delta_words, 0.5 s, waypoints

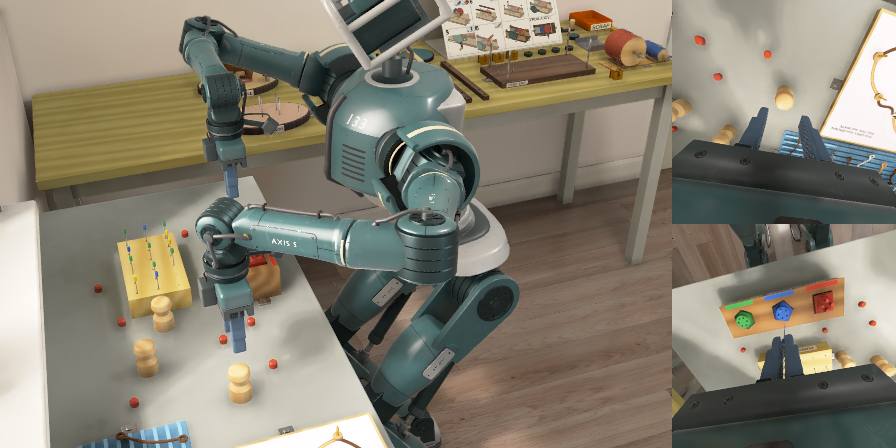R -221 792 1405, 0 100 0, 32 0 -95, 4. L -180 838 1022, 0 100 1, 34 1 -94, 44. Base. Camera 970, -1 53 85, 100 2 0

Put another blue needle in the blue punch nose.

R right 23 down 14 tipaway 0 close 4 L right 0 B500500500
